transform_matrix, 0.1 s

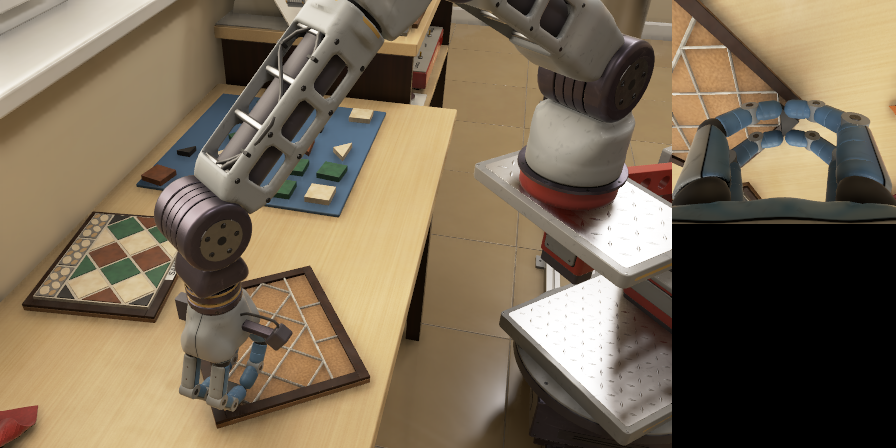R 958 116 38, -1 0 -100, 78 62 -1, 2, tips 18 -9 130, 18 9 131, -18 9 131, -18 -9 130. Base. Camera 1085 645 670, -37 -72 -59, -89 46 0
matrix: -0.621 0.784 -0.010 0.958 0.784 0.621 0.003 0.116 0.009 -0.006 -1.000 0.038; gripper: 0.002; thumb: 0.018 -0.009 0.130; index: 0.018 0.009 0.131; middle: -0.018 0.009 0.131; ring: -0.018 -0.009 0.130
base: 0.000 0.000 0.000

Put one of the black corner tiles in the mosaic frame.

matrix: -0.607 0.794 -0.010 0.958 0.794 0.607 0.003 0.115 0.009 -0.006 -1.000 0.034; gripper: 0.000; thumb: 0.018 -0.008 0.130; index: 0.018 0.004 0.128; middle: -0.018 0.003 0.127; ring: -0.018 -0.005 0.128
